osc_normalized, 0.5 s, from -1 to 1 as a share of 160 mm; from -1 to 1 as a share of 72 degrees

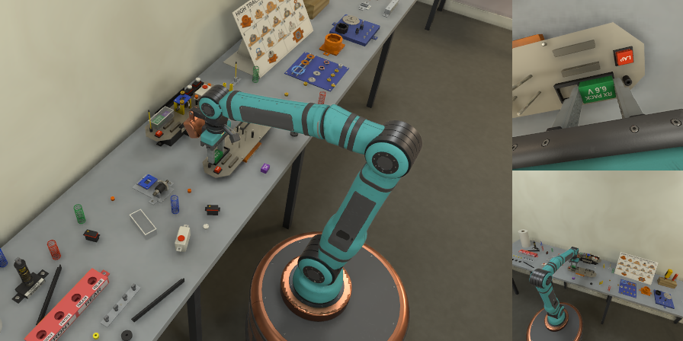R 472 -155 903, 0 0 -100, 34 94 0, 46. Camera 201 1031 2125, 8 -68 -73, -98 -17 6

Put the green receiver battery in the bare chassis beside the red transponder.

[-0.002, -0.002, -0.003, 0.002, 0.001, 0.001, -0.10]
